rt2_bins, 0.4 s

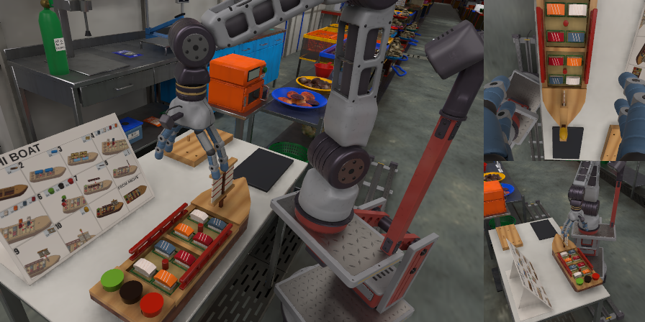R 671 -84 1132, -1 0 -100, 55 -83 -1, 126, tips 18 -73 147, 18 73 147, -18 74 147, -18 -74 147. Base. Camera 915 474 1507, -48 -71 -52, -85 51 10

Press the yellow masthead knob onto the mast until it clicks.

0 131 130 128 128 128 127 0 128 128 128 128 128 128 128 128 128 128 128 128 128 128 128
